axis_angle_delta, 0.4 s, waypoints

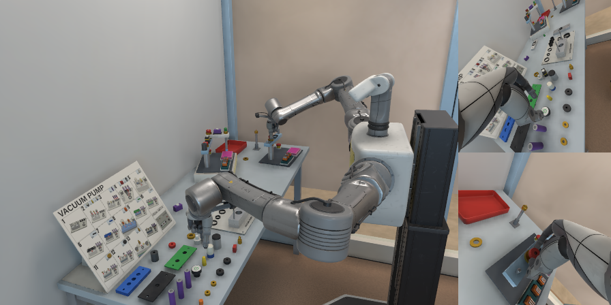R 551 -633 916, 1 -1 -100, 19 -98 1, 10, tips 17 33 122, 18 70 123, 7 48 68, -11 46 60. L 545 377 932, 0 0 -100, -59 81 0, 18, tips 15 -27 134, 17 -75 135, 7 -47 80, -11 -44 71. Base. Camera 145 1240 1583, 31 -88 -36, -95 -31 -5

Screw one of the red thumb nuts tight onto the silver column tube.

right position: 0.0 0.2 0.0; rotation: -0.02 -0.01 -1.00 49.3; gripper: 0.0; thumb: 0.1 0.7 -0.2; index: 0.1 -0.8 -0.3; middle: 0.0 0.0 0.0; ring: 0.0 -0.1 0.1
left position: 0.0 0.0 0.0; rotation: -0.99 -0.15 0.01 0.1; gripper: 1.8; thumb: 0.0 0.0 0.0; index: 0.0 0.0 0.1; middle: 0.0 0.0 0.0; ring: 0.0 0.0 0.0
base: 0.0 0.0 0.0
